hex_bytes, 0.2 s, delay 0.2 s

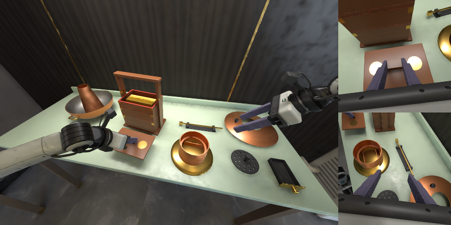R 293 328 325, -44 82 36, 63 0 78, 80. L -184 442 329, 19 80 57, 95 0 -32, 40. Base. Head -6 40. Camera 525, 0 64 76, 100 0 0

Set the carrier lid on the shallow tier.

8008008008008008005FB85F7EA7AE800800800FF2800800800800800
